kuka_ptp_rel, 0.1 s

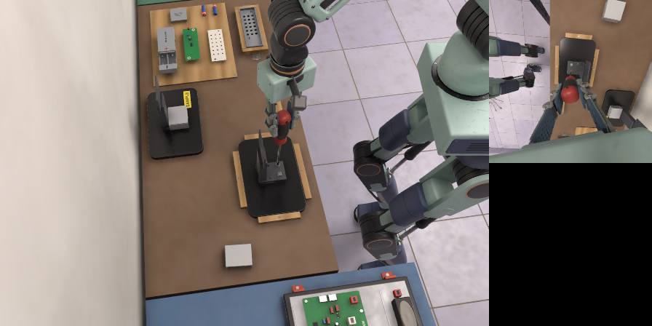R joints -19 19 -3 114 1 47 -103, 443 122 999, 1 0 -100, 88 48 0, 31. Torso joints 386. Base. Camera 497 722 1809, 3 -52 -85, -100 -2 -2

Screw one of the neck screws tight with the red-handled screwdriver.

PTP_REL {A1 -1.91, A2 0.14, A3 -2.03, A4 -0.09, A5 0.79, A6 0.20, A7 11.35}
GRIP(0.0)
